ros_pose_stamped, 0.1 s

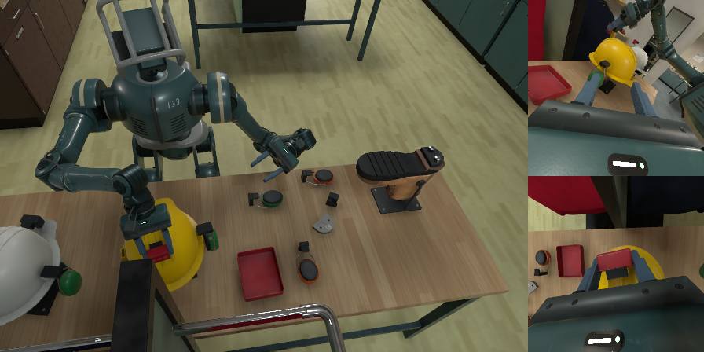R 604 14 282, 48 14 -87, 21 -98 -5, 51. L 341 319 243, 53 -84 -6, -80 -53 29, 56. Base. Camera 1004 187 1087, -60 13 -79, 16 99 4
right_pose: {position: {x: 0.6044, y: 0.0136, z: 0.2824}, orientation: {x: -0.961, y: -0.096, z: -0.254, w: 0.050}}
right_gripper: {position: 0.0512}
left_pose: {position: {x: 0.3412, y: 0.3195, z: 0.2430}, orientation: {x: 0.683, y: -0.252, z: 0.545, w: 0.416}}
left_gripper: {position: 0.0560}
base: {forward: 0.0000, left: 0.0000, turn_left: 0.000}

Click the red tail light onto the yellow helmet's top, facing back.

right_pose: {position: {x: 0.6053, y: 0.0133, z: 0.2714}, orientation: {x: -0.961, y: -0.096, z: -0.254, w: 0.049}}
right_gripper: {position: 0.0413}
left_pose: {position: {x: 0.3419, y: 0.3194, z: 0.2427}, orientation: {x: 0.683, y: -0.252, z: 0.545, w: 0.416}}
